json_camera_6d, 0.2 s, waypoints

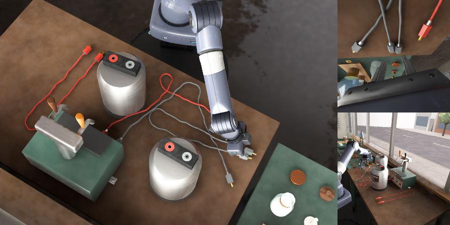R 273 132 1611, 43 45 78, 17 -89 42, 45. Camera 1590, 3 -41 -91
{"arm": {"position": [0.273, 0.132, 1.611], "rotation": [-0.885, 0.049, 0.463, 0.170, -0.892, 0.418], "gripper": 0.045}}

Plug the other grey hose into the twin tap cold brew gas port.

{"arm": {"position": [0.272, 0.148, 1.632], "rotation": [-0.871, -0.014, 0.491, 0.247, -0.877, 0.413], "gripper": 0.031}}
